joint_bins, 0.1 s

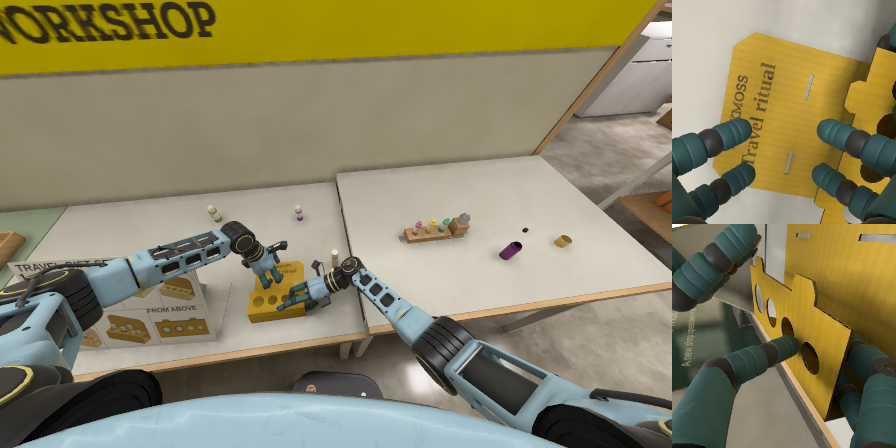R joints 23 -7 -42 42 -96 67 -109, 340 158 856, -33 85 -41, 16 -38 -91, 27, tips 19 3 125, 19 47 135, -19 46 135, -19 -44 136. L joints 42 52 -74 91 69 -58 61, 436 225 858, 4 -23 -97, -91 -41 5, 41, tips 19 29 113, 19 -29 113, -19 -29 113, -19 28 113. Torso joints 849. Base. Camera 126 5 1542, 61 4 -79, 7 -100 0

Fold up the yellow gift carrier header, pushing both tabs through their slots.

128 128 128 128 128 128 128 95 128 129 128 128 128 128 128 128 128 128 129 128 134 107 127 101 130 122 118 94 128 128 128 128 128 128 128 128 128 128 128 128 128 128 128 128
